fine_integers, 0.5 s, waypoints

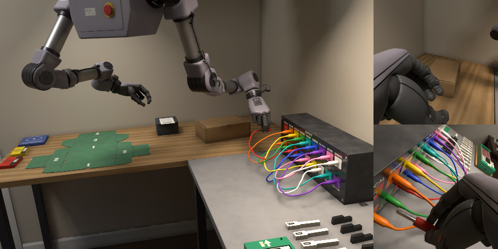R 418 -381 140, 6 -7 -100, -74 -67 0, 6, tips 14 34 124, 21 56 125, 5 54 124, -12 43 56, -28 40 51. L 258 131 253, 11 -66 -75, -97 8 -21, 22, tips 15 -28 124, 22 -65 125, 5 -66 125, -11 -40 66, -27 -38 59. Base. Camera -904 -868 596, 79 53 -29, 54 -84 -6
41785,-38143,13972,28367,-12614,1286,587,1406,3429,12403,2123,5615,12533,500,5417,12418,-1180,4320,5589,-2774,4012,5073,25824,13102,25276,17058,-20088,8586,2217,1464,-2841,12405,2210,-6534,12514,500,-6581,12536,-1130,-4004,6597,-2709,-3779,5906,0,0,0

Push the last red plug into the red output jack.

42546,-39029,13944,28208,-12775,1357,0,2047,6937,10698,1924,3735,11648,500,3981,11594,-1167,4280,5587,-2733,3939,5131,25823,13102,25270,17049,-20087,8581,2233,1442,-2851,12466,2200,-6528,12514,500,-6651,12452,-1132,-4004,6606,-2722,-3807,5858,16,-1,4
